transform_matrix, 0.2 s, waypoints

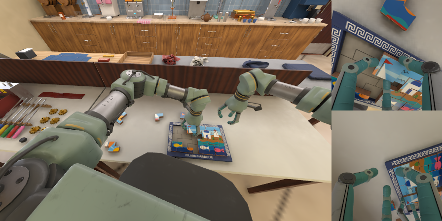R 572 -176 100, -1 0 -100, -81 59 1, 43, tips 0 -29 146, 26 15 147, -25 15 147. L 483 2 30, 1 0 -100, 96 -29 1, 53, tips 0 37 146, 23 -14 146, -34 -20 146. Base. Head 19 48. Camera 102 24 587, 63 22 -75, 32 -95 0
right matrix: -0.585 -0.811 -0.005 0.572 -0.811 0.585 0.003 -0.176 0.001 0.006 -1.000 0.100; gripper: 0.043; thumb: 0.000 -0.029 0.146; index: 0.026 0.015 0.147; middle: -0.025 0.015 0.147
left matrix: 0.293 0.956 0.007 0.483 0.956 -0.293 -0.003 0.002 -0.001 0.008 -1.000 0.030; gripper: 0.053; thumb: 0.000 0.037 0.146; index: 0.023 -0.014 0.146; middle: -0.034 -0.020 0.146
base: 0.000 0.000 0.000
head: 0.328 0.839

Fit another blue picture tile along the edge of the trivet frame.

right index: 0.025 0.014 0.147
left matrix: 0.293 0.956 0.008 0.485 0.956 -0.293 -0.004 0.000 -0.001 0.008 -1.000 0.029; gripper: 0.038; thumb: 0.000 0.025 0.143; index: 0.011 -0.008 0.141; middle: -0.019 -0.011 0.142
head: 0.327 0.839
